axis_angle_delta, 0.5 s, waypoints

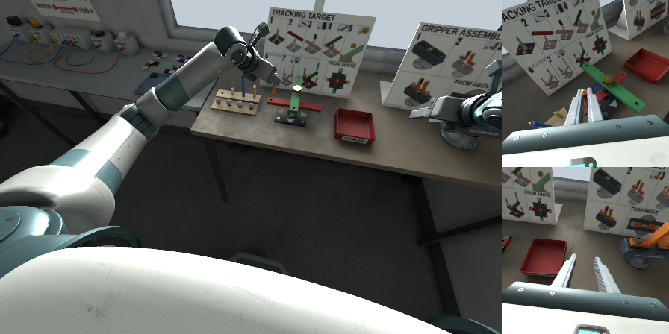R 686 -403 157, 71 -4 -71, -6 -100 0, 44. L 780 78 150, 61 -42 -67, -57 -82 0, 10. Base. Camera 124 15 568, 53 13 -84, 23 -97 0

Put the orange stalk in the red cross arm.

right position: -0.1 0.1 0.0; rotation: 0.53 0.49 -0.69 0.2
left position: 0.6 0.7 -1.8; gripper: 0.0
base: 0.0 0.0 0.0
